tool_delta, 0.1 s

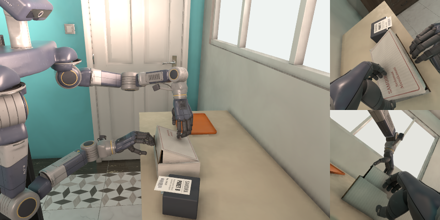R -65 525 933, 84 52 17, 51 -85 10, 47, tips 15 16 124, 21 78 125, 4 77 125, -13 78 122, -27 79 110. L 60 466 989, -8 95 29, -28 -30 91, 68, tips 15 -5 124, 22 -88 126, 4 -88 125, -12 -89 122, -28 -91 109. Base. Camera 599, 1 36 93, 100 -2 0

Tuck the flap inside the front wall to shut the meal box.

R468501476501489507487t500508500i500495500m500495500r500495500l499493499 L504499507499500501501t500500500i502500499m500500500r500500500l500500500 B500500500
